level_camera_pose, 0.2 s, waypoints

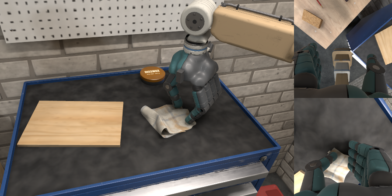R 139 460 574, 4 100 1, 82 -3 -58, 36, tips 0 -32 181, 43 29 183, 14 29 183, -14 29 183, -43 29 183. L -354 323 237, 0 100 0, 50 0 87, 156, tips 0 97 180, 43 -93 183, 14 -93 183, -14 -93 183, -43 -93 183. Camera 1456, 2 61 79, 100 -4 0
R535615393504600501582497442036t500500500i500500500m500500500r500500500l500500500 L412581309500600500550500587156t500500500i500500500m500500500r500500500l500500500

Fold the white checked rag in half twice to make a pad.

R535616393504600501581497442036
